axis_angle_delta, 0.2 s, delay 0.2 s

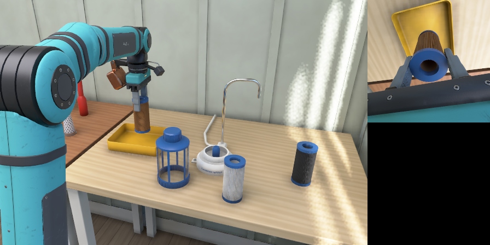R 635 393 165, 0 0 -100, -87 -49 0, 57. Camera 25 -399 562, 65 62 -43, 69 -73 -1

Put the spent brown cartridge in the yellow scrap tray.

position: 0.1 0.0 -4.0; gripper: 4.7
